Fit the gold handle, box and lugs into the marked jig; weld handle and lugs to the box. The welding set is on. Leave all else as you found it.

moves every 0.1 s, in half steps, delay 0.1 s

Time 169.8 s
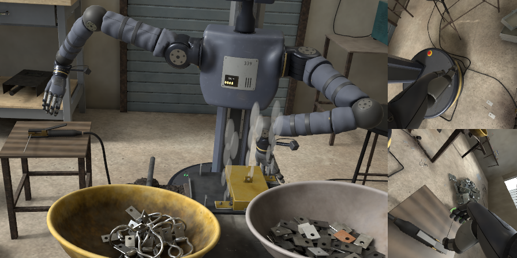C524 R365680677472596504513508401050t515514624i521579626m504579626r488580621l473582609e414580658 L570700578473589462451454426000t564405580i523420605m504416611r487422605l468432591e637619557

done
